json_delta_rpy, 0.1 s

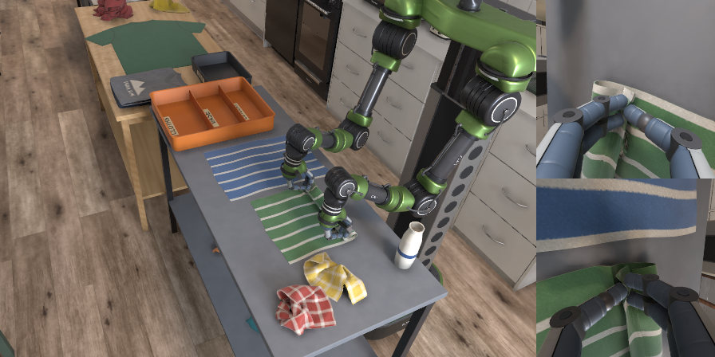R 477 -68 27, -47 0 -88, -88 3 47, 0, tips 0 -7 143, 12 7 145, -12 7 145. L 476 183 28, -46 0 -89, 88 13 -46, 0, tips 0 6 143, 12 -7 145, -12 -8 145. Base. Camera 1150 924 1083, -35 -67 -65, -90 42 5

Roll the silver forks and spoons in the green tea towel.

{"right": {"grip": 0.19, "thumb": {"thumb_x": 0.0, "thumb_y": -4.8, "thumb_z": 0.9}, "index": {"index_x": 0.0, "index_y": 3.9, "index_z": 0.5}, "middle": {"middle_x": 0.0, "middle_y": 3.7, "middle_z": 0.5}}, "left": {"grip": 0.19, "thumb": {"thumb_x": 0.0, "thumb_y": 4.4, "thumb_z": 0.6}, "index": {"index_x": 0.0, "index_y": -3.7, "index_z": 0.5}, "middle": {"middle_x": 0.0, "middle_y": -3.7, "middle_z": 0.5}}}
